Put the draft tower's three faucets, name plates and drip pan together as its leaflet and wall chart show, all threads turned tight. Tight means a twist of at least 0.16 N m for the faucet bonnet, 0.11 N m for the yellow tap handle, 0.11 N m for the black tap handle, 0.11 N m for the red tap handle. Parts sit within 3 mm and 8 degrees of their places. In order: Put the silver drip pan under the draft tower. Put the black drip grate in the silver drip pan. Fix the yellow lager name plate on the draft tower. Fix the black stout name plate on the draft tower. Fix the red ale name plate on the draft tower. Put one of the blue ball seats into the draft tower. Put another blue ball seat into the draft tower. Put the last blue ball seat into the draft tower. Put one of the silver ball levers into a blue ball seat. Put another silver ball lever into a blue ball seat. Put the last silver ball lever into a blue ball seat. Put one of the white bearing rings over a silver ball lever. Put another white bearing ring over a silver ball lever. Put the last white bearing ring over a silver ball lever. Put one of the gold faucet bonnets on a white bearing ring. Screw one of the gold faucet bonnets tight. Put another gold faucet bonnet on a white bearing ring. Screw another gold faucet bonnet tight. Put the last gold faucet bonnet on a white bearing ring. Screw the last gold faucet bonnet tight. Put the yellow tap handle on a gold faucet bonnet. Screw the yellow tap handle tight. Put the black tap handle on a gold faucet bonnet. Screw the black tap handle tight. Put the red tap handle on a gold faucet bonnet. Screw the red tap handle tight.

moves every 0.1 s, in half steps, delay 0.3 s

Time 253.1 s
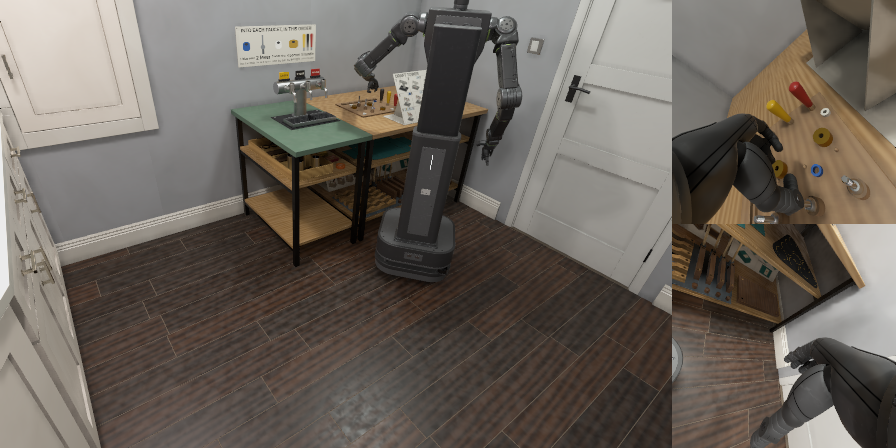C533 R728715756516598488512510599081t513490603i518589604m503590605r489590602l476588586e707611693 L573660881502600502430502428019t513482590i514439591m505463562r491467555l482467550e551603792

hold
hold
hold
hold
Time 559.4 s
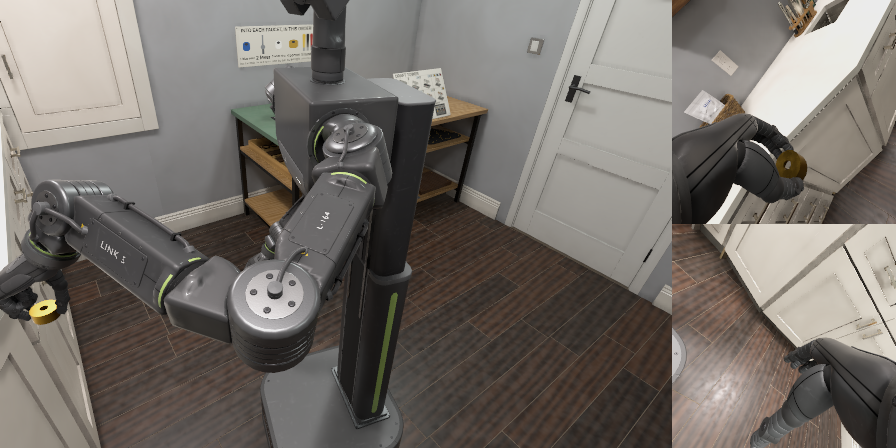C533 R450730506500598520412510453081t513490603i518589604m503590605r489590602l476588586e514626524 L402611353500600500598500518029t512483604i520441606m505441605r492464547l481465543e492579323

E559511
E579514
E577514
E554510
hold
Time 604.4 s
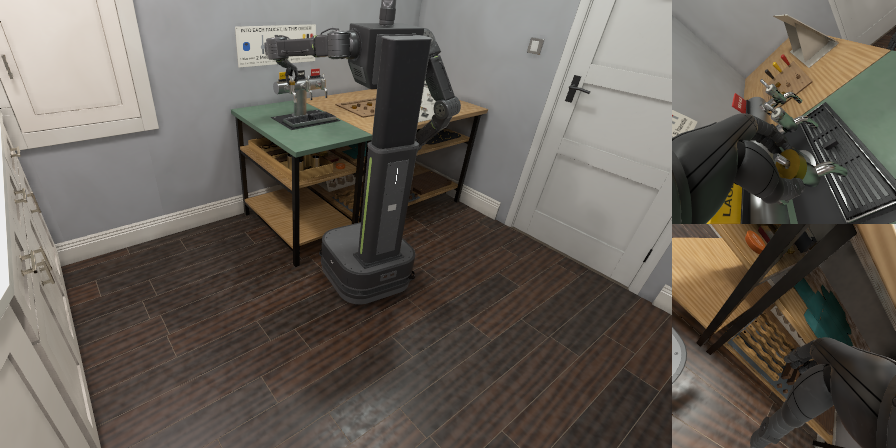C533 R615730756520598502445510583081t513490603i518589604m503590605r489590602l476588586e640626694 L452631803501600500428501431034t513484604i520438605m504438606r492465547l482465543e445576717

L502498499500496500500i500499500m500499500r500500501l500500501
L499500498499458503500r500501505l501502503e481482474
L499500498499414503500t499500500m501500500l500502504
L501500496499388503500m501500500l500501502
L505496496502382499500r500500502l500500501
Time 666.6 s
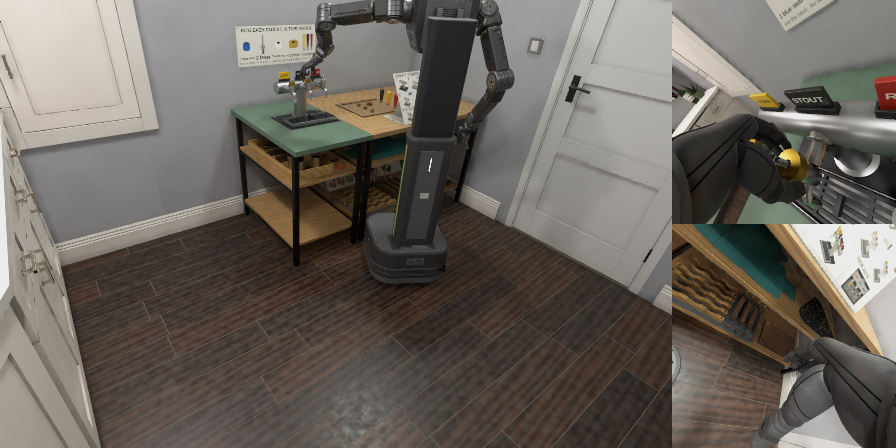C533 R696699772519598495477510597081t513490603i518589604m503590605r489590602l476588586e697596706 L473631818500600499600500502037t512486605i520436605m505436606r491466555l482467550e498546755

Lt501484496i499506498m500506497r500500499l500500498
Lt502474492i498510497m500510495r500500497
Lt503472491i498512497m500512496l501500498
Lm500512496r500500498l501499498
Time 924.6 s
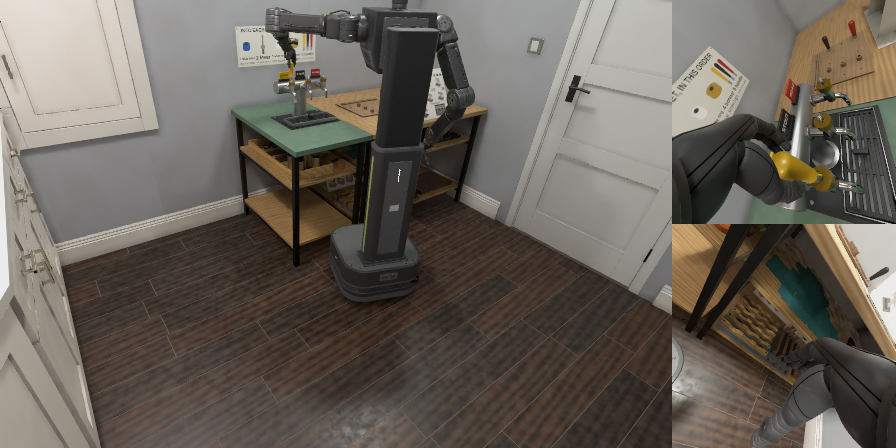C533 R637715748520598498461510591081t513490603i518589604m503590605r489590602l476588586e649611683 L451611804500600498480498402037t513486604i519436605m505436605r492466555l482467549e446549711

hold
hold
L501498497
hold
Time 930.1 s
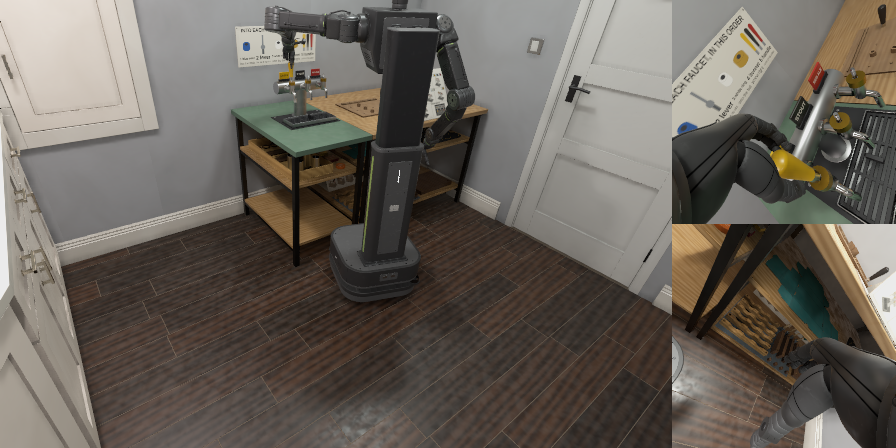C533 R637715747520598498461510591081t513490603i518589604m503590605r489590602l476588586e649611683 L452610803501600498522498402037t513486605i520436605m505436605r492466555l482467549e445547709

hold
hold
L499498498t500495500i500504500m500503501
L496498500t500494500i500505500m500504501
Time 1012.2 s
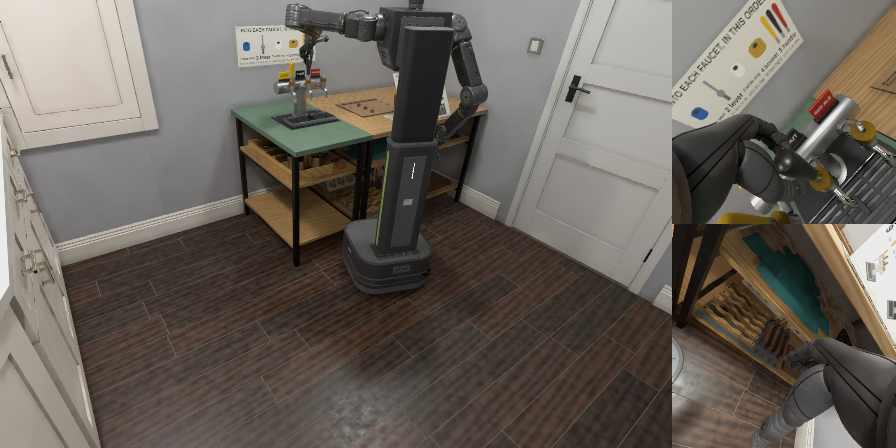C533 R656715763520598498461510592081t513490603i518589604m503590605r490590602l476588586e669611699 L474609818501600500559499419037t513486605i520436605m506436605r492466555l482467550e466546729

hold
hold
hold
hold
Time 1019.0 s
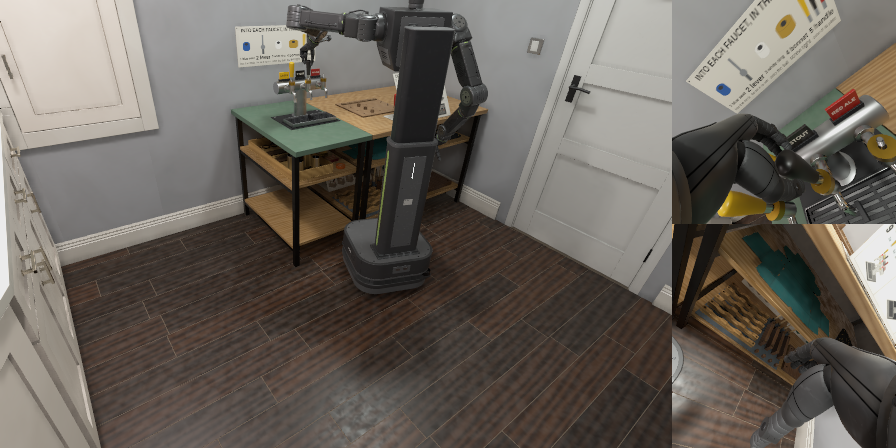C533 R656715763520598498461510592081t513490603i518589604m503590605r489590602l476588586e668611699 L474609819500600501568501427032t513483605i520438606m505439606r492466556l482467550e466547731

L504498498500508500500t500501500m500501500
L501498497500546500500t500490498i499504499m500504498r500500499
L502500495497590499500t501481494i498507497m500507496r500500497l500500498e487496455
L501500493497618499500t502474491i498510496m500510495l501500498
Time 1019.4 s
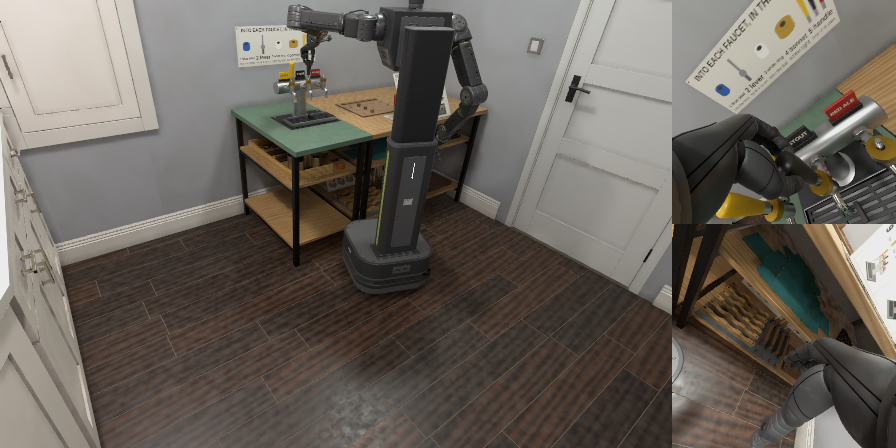C533 R656715763520598498461510592081t513490603i518589604m503590605r489590602l476588586e668611699 L474609819500600501568501427024t513481605i521445606m505445606r492466556l482467550e466547732

L498498492500626500500t501477492
L495498496504624498500i499512496r500500498l501499498
L496496500504620500500t501479493m500511496r500500498
L498496501504622498500r500500498l500500498
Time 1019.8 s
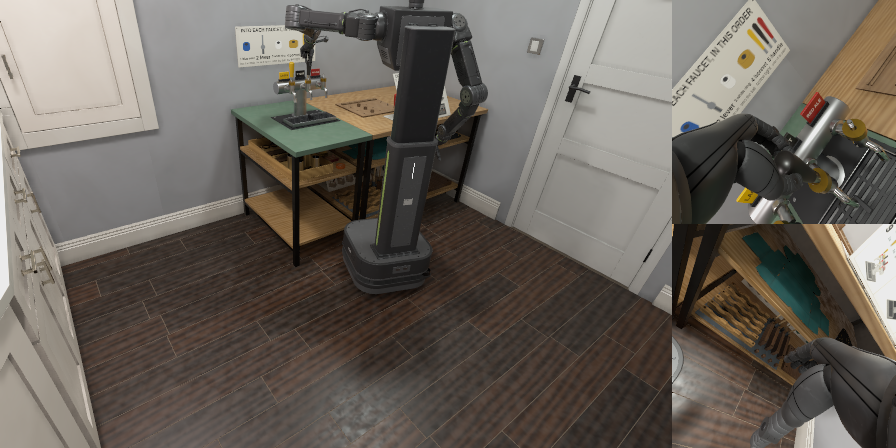C533 R657715763520598498461510592081t513490603i518589604m503590605r489590602l476588586e668611699 L475609819500600498525498403021t514478604i520445606m505445605r492466553l482467548e465546726

L501496502504630498500
L504496500504620495500r500500498l500500498
L507496501504582495500
hold
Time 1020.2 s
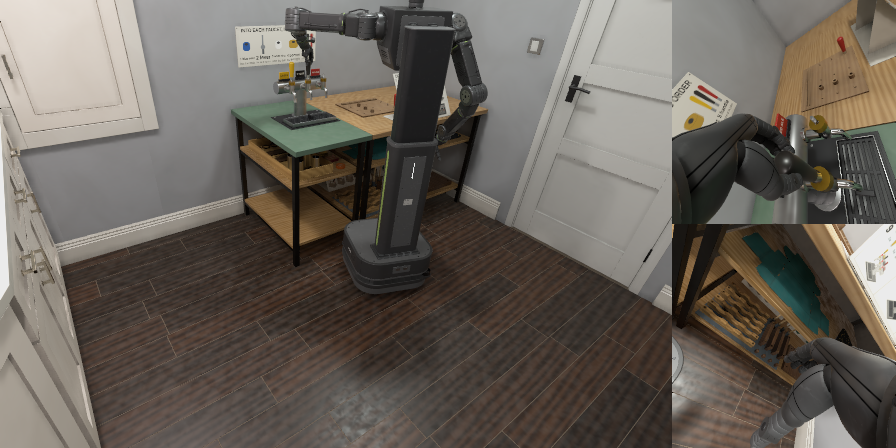C533 R656715763520598498461510592081t513490603i518589604m503590605r489590602l476588586e668611699 L473609818498600498447498415021t514479604i521445605m506445605r492466551l482467546e465550728

Lr500499498l500499499
L505496497500504500500
L504496498
hold
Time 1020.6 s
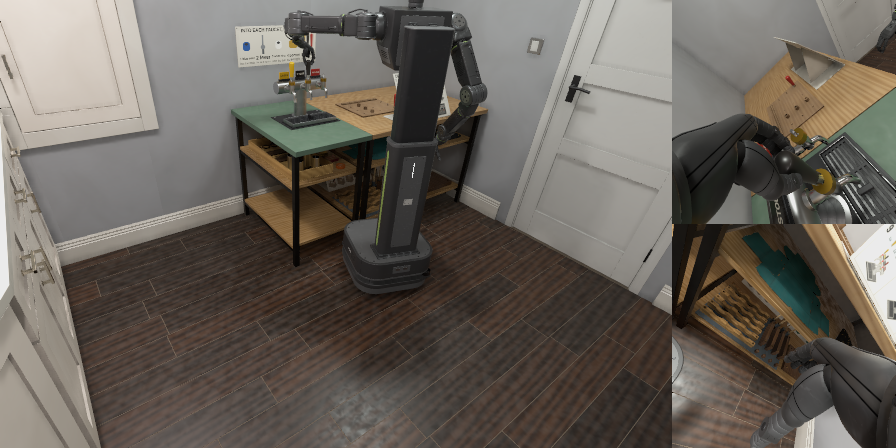C533 R656715763520598498461510592081t513490603i518589604m503590605r489590602l476588586e668611699 L474609819500600500421500438021t514479604i521445605m506445605r492466549l482467544e468553735

Lt501481494i498509497m499509496r500499499l500499499
Lt500492498i499504499m500504499
Lt500501500i500499500m501500500r500501500l500500501
Lt500501500i500499500m500499500r500501501l500501501
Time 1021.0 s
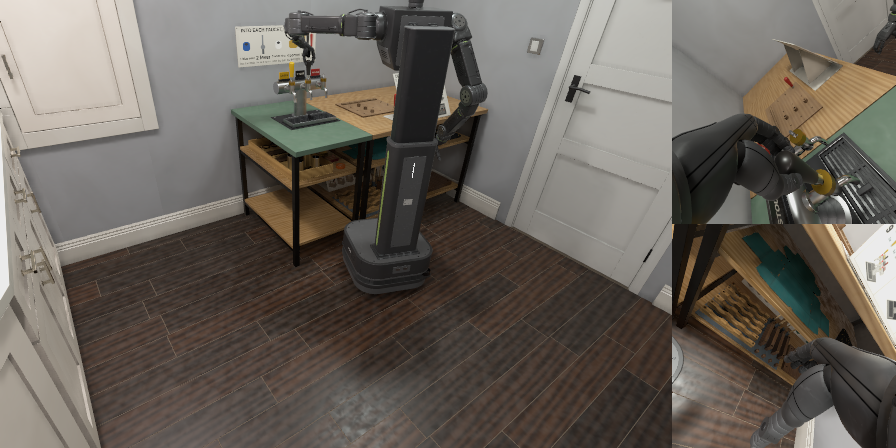C533 R656715763520598498461510592081t513490603i518589604m503590605r489590602l476588586e668611699 L474609819500600500421500439021t514479604i521445605m506445605r492465548l482466544e468553735

Lt500501500i500498500m500498500
Lt500501500i500498500m500498500
Lt500504500i500495500m500495500
Lt499506500i500493500m500494500r500500503l500500502
Lt499504500i499495500l500500503
Li499497500l500501502
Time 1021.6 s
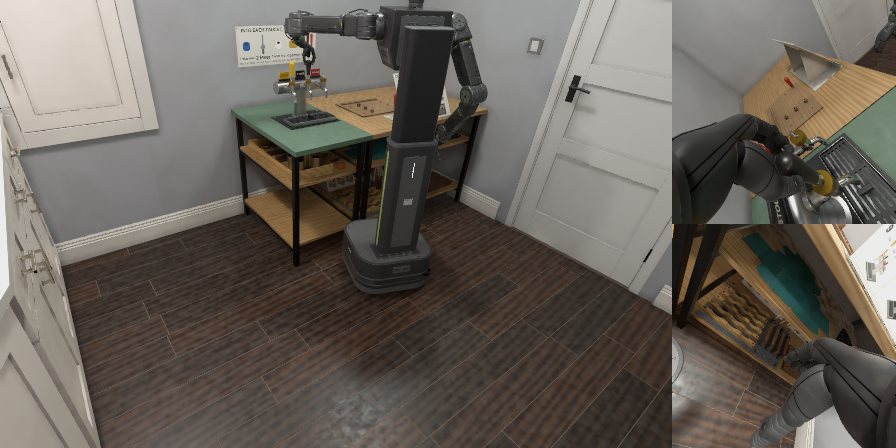C533 R656715763520598498461510592081t513490603i518589604m503590605r489590602l476588586e668611699 L474609819500600500421500439027t514481604i521442606m506442606r492466548l482466544e468553735

L501498497500496500500r499499503l501502503
L501500497500462500500e488488473
L499500498498418501500r500500503l501500503
L501498497498388501500t500499500l500500501
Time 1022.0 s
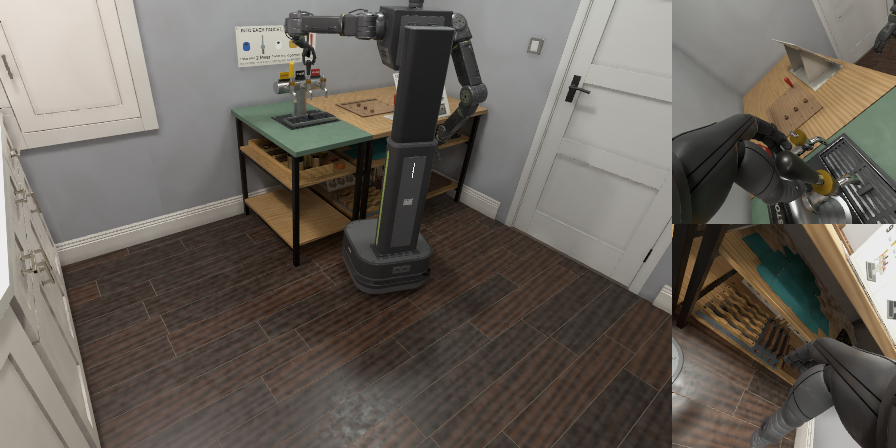C533 R656715763520598498461510592081t513490603i518589604m503590605r489590602l476588586e668611699 L474609819500600500421500439037t513486604i520436606m506436606r492466551l481467547e468553735

L503496496503378501500l500500501
L505496497504380500500r500501501l500500501e492466464
L507496501504382500500e496480484
L505496502504382500500
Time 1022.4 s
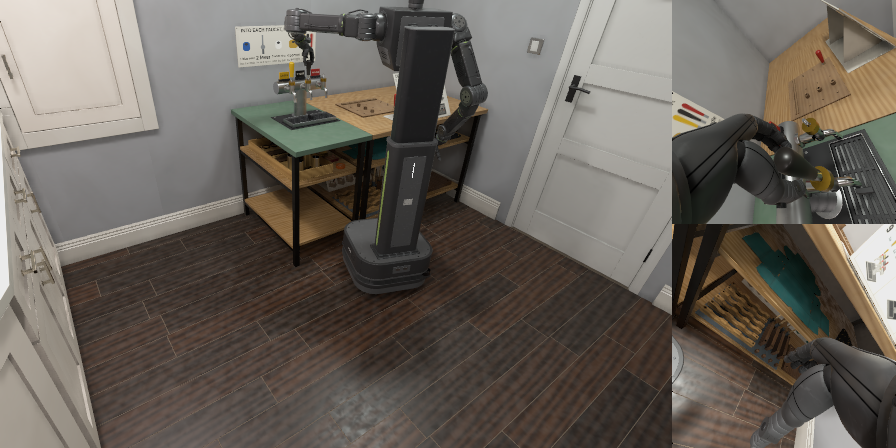C533 R656715763520598498461510592081t513490603i518589604m503590605r489590602l476588586e668611699 L473609818499600498456498410037t513486604i520436606m506436606r492465554l482468549e465550729

L504494503504374500500
L501494502504374503500
L501494502504406503500
L501494502504448503500
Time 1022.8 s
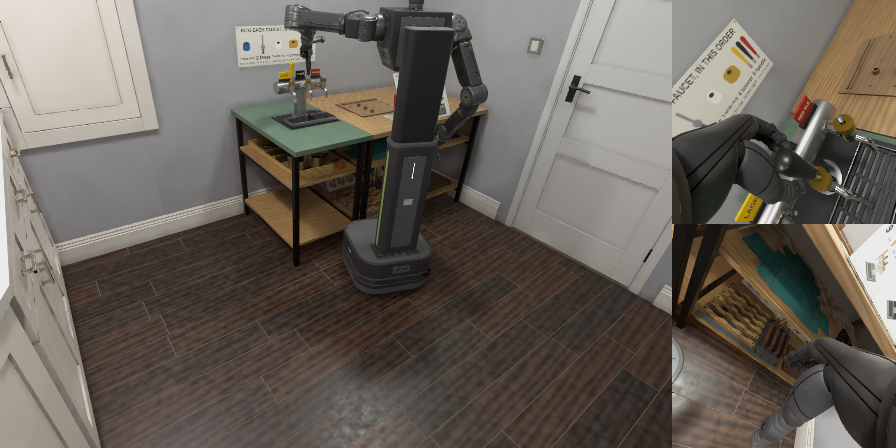C533 R657715763520598498461510592081t513490603i518589604m503590605r490590602l476588586e668611698 L474610818500600498524498403037t513485604i520436606m506436606r492466555l482467550e464546724

hold
hold
hold
hold
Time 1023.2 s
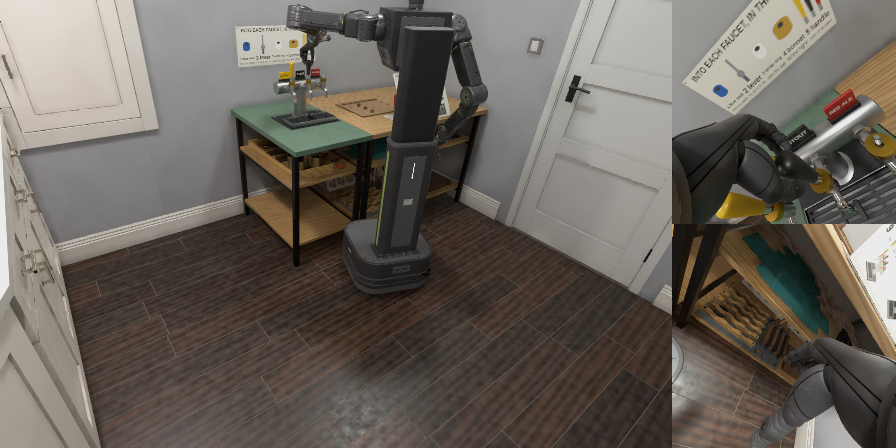C533 R657715763520598498461510592081t513490603i518589604m503590605r489590602l476588586e668611698 L474609819501600501567500426037t513485604i520436606m506436606r492466555l482467550e466547730

hold
hold
L501500497
hold
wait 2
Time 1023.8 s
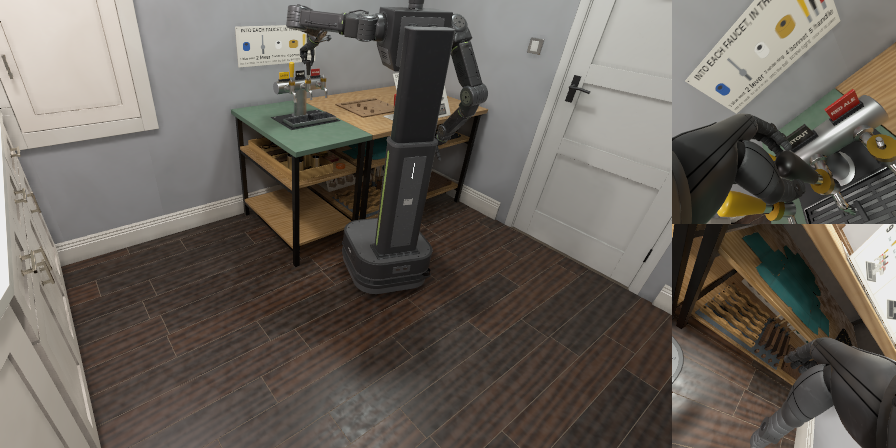C533 R656715763520598498461510592081t513490603i518589604m503590605r489590602l476588586e668611698 L474609819500600501568500427037t513485604i520436606m506436606r492466555l482467550e466547731

hold
L504500500t500495500i500506500m500506500
hold
L505498502t500495500i500506500m500506500
L504498500t500496500i500506500m500506499
Lt500496500i500506500m500506500
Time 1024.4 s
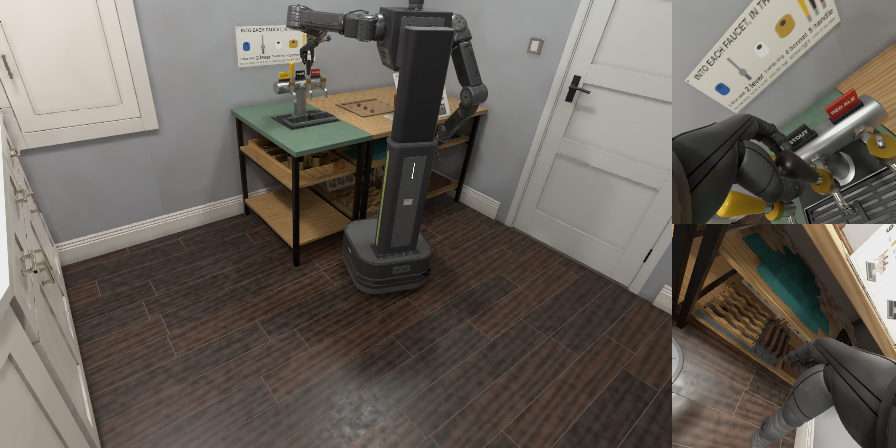C533 R656715763520598498461510592081t513490603i518589604m503590605r489590602l476588586e668611698 L474609819500600501568500427032t513483604i520439606m506439606r492466555l482467550e466547731

L504498498498508501500t500501500i500504500m500501500
L503498496498546501500t500491498i499504499m500504498l500500499
L502500495498590501500t501481495i498507497m499507496r500500498l501500498
L499500494500618500500t502475492i498510496m499510495
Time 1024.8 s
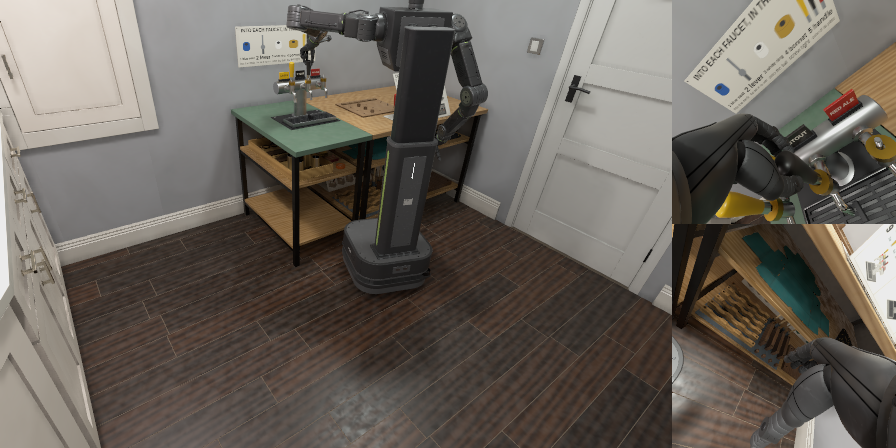C533 R656715763520598498461510592081t513490603i518589604m503590605r489590602l476588586e668611698 L474609819500600501568500426024t513481605i520445606m506444606r492466555l482467550e466547731

L499498494502626499500r500500497l501500498
L496498497504622498500i499512496m500510496l501500498
L497496499504620498500t500478493r500500498e501512511
L498498501504622498500r500500498l500500498
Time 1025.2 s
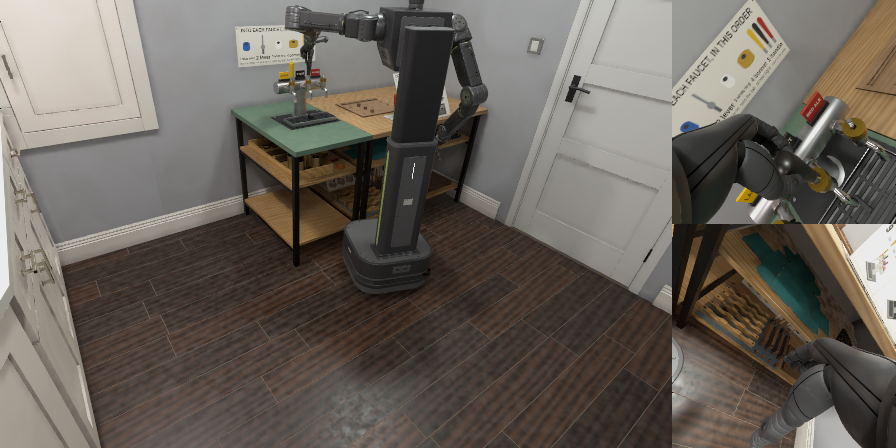C533 R657715763520598498461510592081t513490603i518589604m503590605r489590602l476588586e668611698 L474610818500600498516498401022t514479604i520444605m505445605r492466553l483467548e464548724

L501496502504630498500
L504496503505620497500m500510497r500500498l500500498
L507496501504582495500
Lr500499498l500499498
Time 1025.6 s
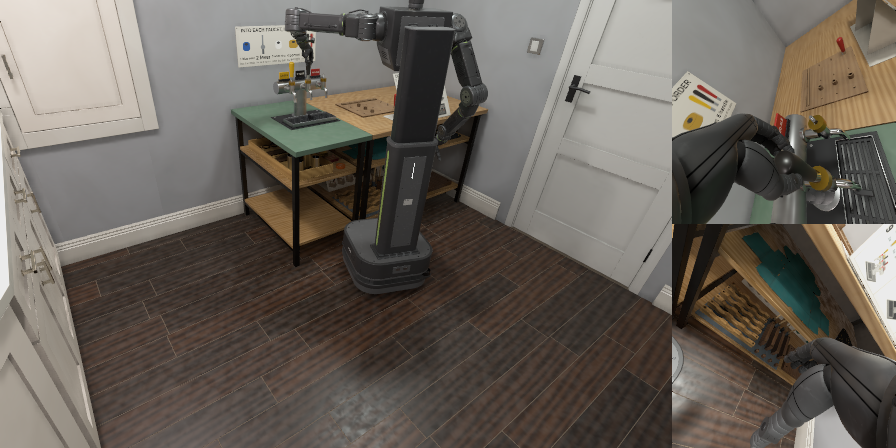C533 R657715763520598498461510592081t513490603i518589604m503590605r490590602l476588586e668611699 L473609818499600498447498415021t514479604i521445605m505445605r492467551l483467546e465551728

L505496497502514499500
hold
hold
Li498511497r500499499l500499499
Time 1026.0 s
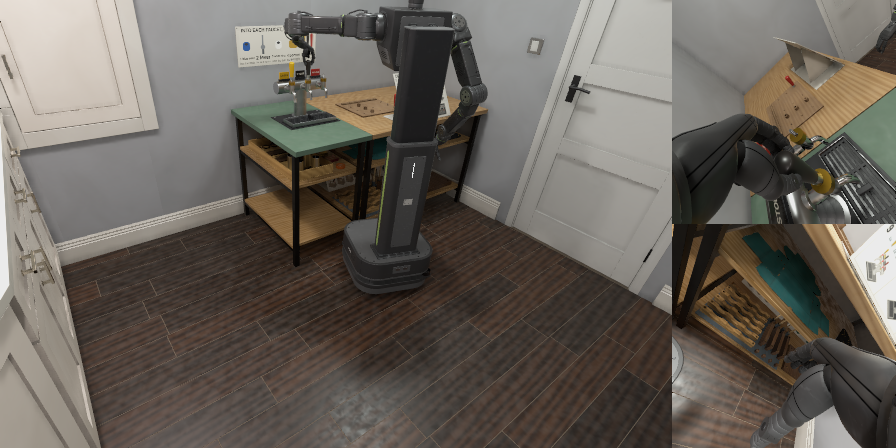C533 R656715763520598498461510592081t513490603i518589604m503590605r489590602l476588586e668611699 L474609818500600500421500439021t513479604i521445605m506445606r492466549l482467544e468553735

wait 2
Lt501486496i498507498m500507497
Lt500498500i500501500m500501500
Lt500501500i500499500m500499500
Lt500501500i500499500m500498500
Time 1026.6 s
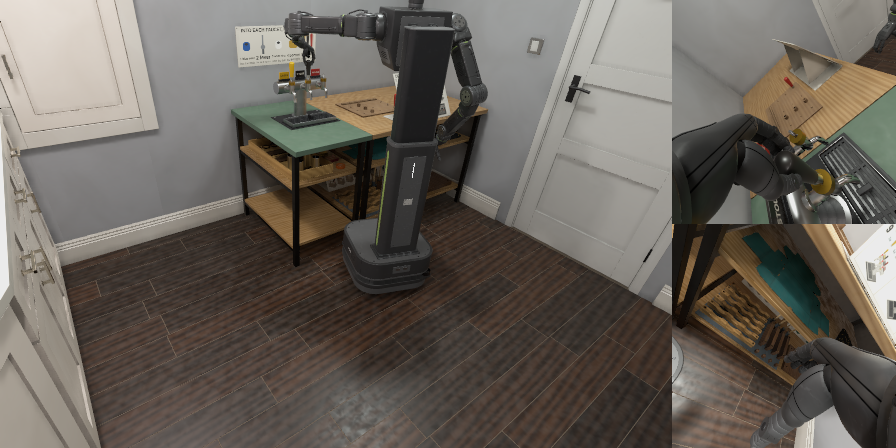C533 R656715763520598498461510592081t513490603i518589604m503590605r489590602l476588586e668611699 L474609818500600501421500439021t513479604i521445605m506445606r492465548l482466543e468553735

Lt500501500i500498500m500498500
Lt500502500i500497500m500498500
Lt500506500i500493500m500493500r500501502l500501501
Lt500505500r500501504l500501504
Lt500503500i499496500r500501503
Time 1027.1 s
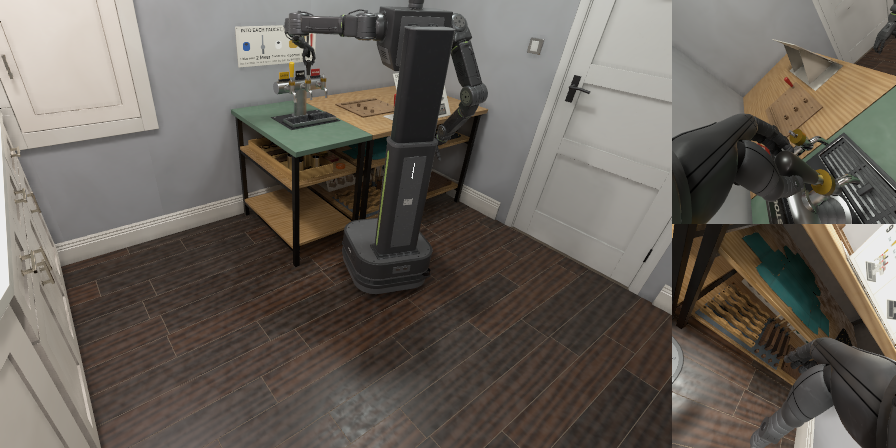C533 R656715763520598498461510592081t513490603i518589604m503590605r489590602l476588586e668611699 L474609818500600501421500439027t513482605i521442606m506442606r492465548l482466543e468553735

Lr500500505
L502498499498482501500
L499500498498440501500t500499500r500500504l500500501e484482461
L499500498498400501500m500500499l500500501
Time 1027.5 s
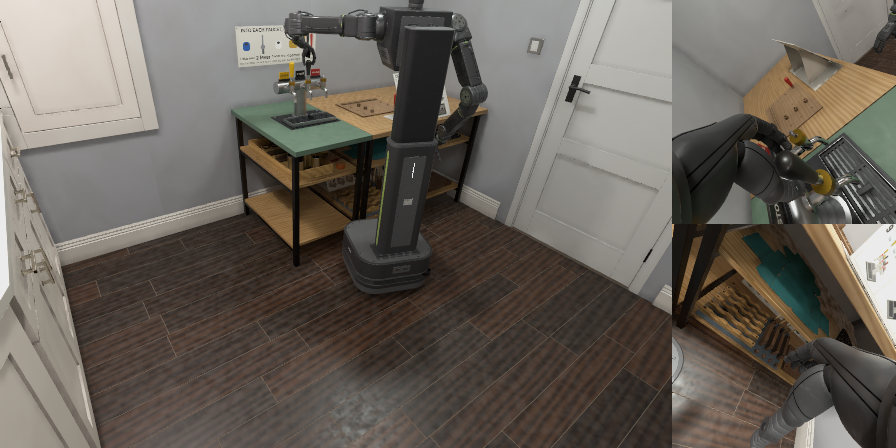C533 R656715763520598498461510592081t513490603i518589604m503590605r489590602l476588586e668611699 L474609818500600501421500439038t513486605i520436606m506436606r492466551l482467546e468553735

L501498497500380500500l500500501
L504496495504378498500l501501503
L506494499504382500500
L507496501504384500500
